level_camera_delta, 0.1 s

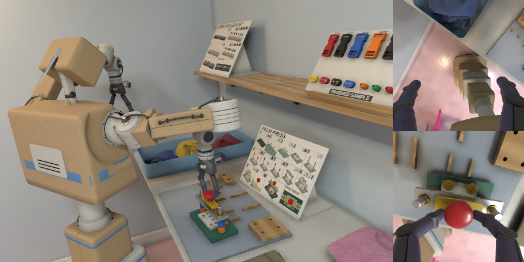R -10 584 1042, -1 100 0, 52 1 -85, 43, tips 0 -30 146, 0 30 146. L -403 338 1460, 0 100 0, 84 0 -55, 126, tips 0 75 146, 0 -74 147. Base. Camera 1497, -3 30 95, 99 10 0

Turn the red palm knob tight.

R500500501500558500485t500516496i500477494 L500500500 B500500500
